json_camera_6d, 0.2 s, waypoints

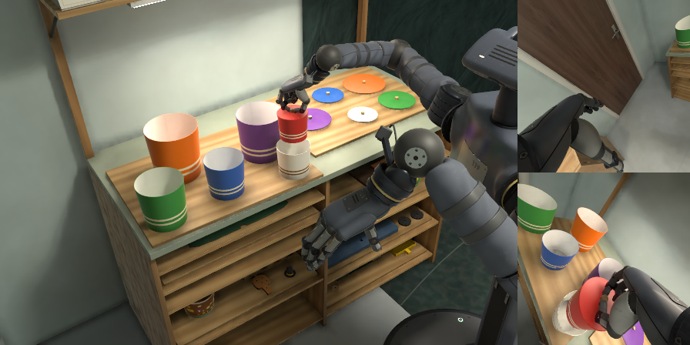R 103 -183 1633, 4 80 60, -88 -25 39, 2, tips 18 34 106, 19 58 108, 7 45 63, -10 43 55, -22 42 51. L 143 132 907, 6 80 59, 99 -12 6, 96, tips 15 12 123, 21 -106 124, 4 -106 125, -13 -107 122, -28 -104 102. Base. Camera 1056, -6 -80 -59
{"right": {"position": [0.103, -0.183, 1.633], "rotation": [-0.465, 0.550, -0.694, -0.884, -0.255, 0.391], "gripper": 0.002, "thumb": [0.018, 0.034, 0.106], "index": [0.019, 0.058, 0.108], "middle": [0.007, 0.045, 0.063], "ring": [-0.010, 0.043, 0.055], "little": [-0.022, 0.042, 0.051]}, "left": {"position": [0.143, 0.132, 0.907], "rotation": [-0.123, -0.582, 0.804, 0.991, -0.122, 0.064], "gripper": 0.096, "thumb": [0.015, 0.012, 0.123], "index": [0.021, -0.106, 0.124], "middle": [0.004, -0.106, 0.125], "ring": [-0.013, -0.107, 0.122], "little": [-0.028, -0.104, 0.102]}, "base": [0.000, 0.000, 0.000]}

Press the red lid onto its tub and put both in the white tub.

{"right": {"position": [0.103, -0.168, 1.645], "rotation": [-0.465, 0.548, -0.695, -0.884, -0.256, 0.390], "gripper": 0.000, "thumb": [0.018, 0.037, 0.104], "index": [0.019, 0.053, 0.106], "middle": [0.007, 0.045, 0.063], "ring": [-0.011, 0.042, 0.056], "little": [-0.022, 0.042, 0.051]}, "left": {"position": [0.143, 0.132, 0.907], "rotation": [-0.123, -0.582, 0.804, 0.991, -0.122, 0.064], "gripper": 0.096, "thumb": [0.015, 0.012, 0.123], "index": [0.021, -0.106, 0.124], "middle": [0.004, -0.106, 0.125], "ring": [-0.013, -0.107, 0.122], "little": [-0.028, -0.104, 0.102]}, "base": [0.000, 0.000, 0.000]}
